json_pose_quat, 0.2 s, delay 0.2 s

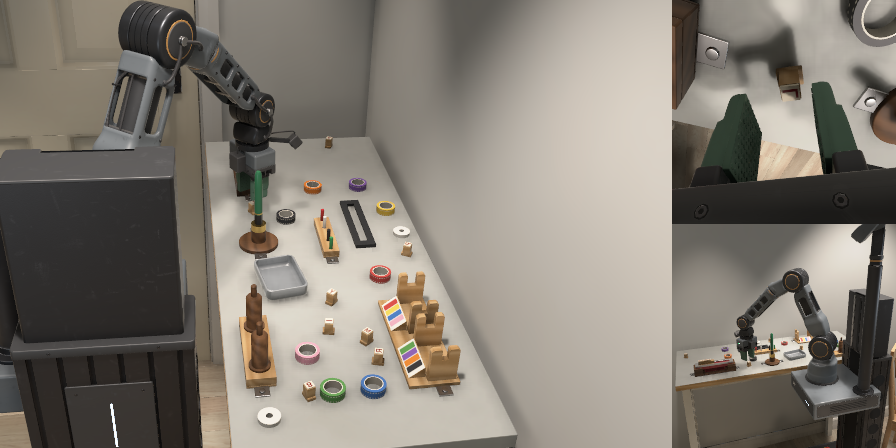R 366 -246 908, 0 0 -100, -85 -52 0, 38. Base. Camera -1121 -161 1729, 84 -15 -52, -15 -99 5
{"arm": {"position": [0.366, -0.246, 0.908], "rotation": [0.002, -0.873, 0.488, 0.000], "gripper": 0.038}, "base": [0.000, 0.000, 0.000]}

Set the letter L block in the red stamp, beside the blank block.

{"arm": {"position": [0.365, -0.247, 0.899], "rotation": [0.001, -0.866, 0.500, 0.000]}}
